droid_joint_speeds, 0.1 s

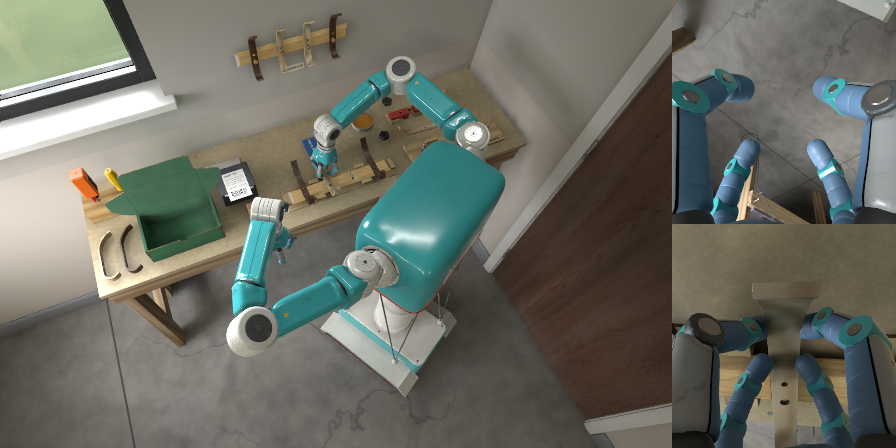R joints 92 36 -90 96 -85 68 60, 446 -61 36, 2 10 -100, -96 -29 -5, 28, tips 0 -20 122, 20 0 122, 0 21 122, -21 0 122. L joints 93 98 -70 136 -64 90 -56, 295 329 205, 0 0 -100, -42 -91 0, 56, tips 0 34 123, 35 0 123, 0 -35 123, -34 0 123. Torso joints 428. Base. Camera -170 663 1363, 29 -38 -88, -78 -62 1

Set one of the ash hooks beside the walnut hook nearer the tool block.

[0.06, -0.20, -0.04, -0.26, 0.16, 0.27, -0.09, 0.90, 0.000, 0.000, 0.000, 0.000, 0.000, 0.000, 0.000, 0.000, 0.000, 0.000, 0.000, 0.000, 0.00, 0.00, 0.00, 0.00, 0.00, 0.00, 0.00, 0.56, 0.000, 0.000, 0.000, 0.000, 0.000, 0.000, 0.000, 0.000, 0.000, 0.000, 0.000, 0.000, 0.000, 0.000, 0.000, 0.00]
